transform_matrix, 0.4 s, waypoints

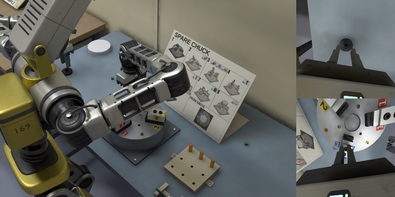R 365 3 141, 0 1 -100, -98 -17 0, 11. L 272 455 58, 0 0 -100, 16 -99 0, 34. Base. Camera -145 -853 1032, 41 61 -68, 82 -57 -1
right matrix: 0.174 -0.985 0.003 0.365 -0.985 -0.174 0.007 0.003 -0.006 -0.005 -1.000 0.141; gripper: 0.011
left matrix: 0.987 0.163 -0.003 0.272 0.163 -0.987 0.004 0.455 -0.003 -0.005 -1.000 0.058; gripper: 0.034
base: 0.000 0.000 0.000

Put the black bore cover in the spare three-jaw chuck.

right matrix: -0.233 -0.972 0.006 0.363 -0.972 0.233 0.005 0.003 -0.006 -0.004 -1.000 0.141; gripper: 0.000
